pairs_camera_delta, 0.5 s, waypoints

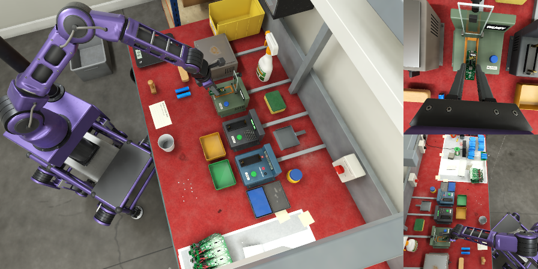R 60 -194 1022, 38 24 90, 28 89 -36, 23. Camera 958, -5 -37 -93

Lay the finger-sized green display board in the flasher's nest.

position x=+25 y=-5 z=+10 rotation rx=+0.0 ry=+0.1 rz=-0.2 grip=-10
